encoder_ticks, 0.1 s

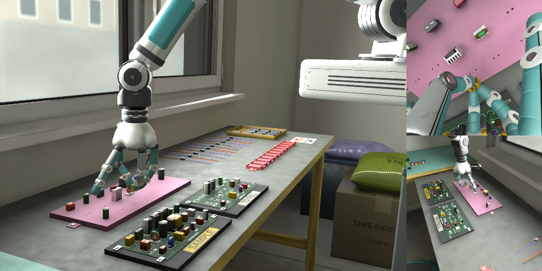R joints -44 57 89 0 34 -152, 473 406 52, 0 0 -100, -96 -29 0, 7, tips 0 -11 146, 101 -33 139, 6 10 146, -7 10 146, -101 -33 139. Torso joints 762. Camera -272 999 348, 66 -73 -18, -74 -67 3
1542,2695,3062,2048,2432,315,7,0,-11,146,101,-33,139,6,10,146,-7,10,146,-101,-33,139,762

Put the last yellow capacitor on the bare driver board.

1547,2651,3131,2048,2409,309,0,0,0,139,99,-32,140,0,1,140,-2,2,140,-97,-31,142,762
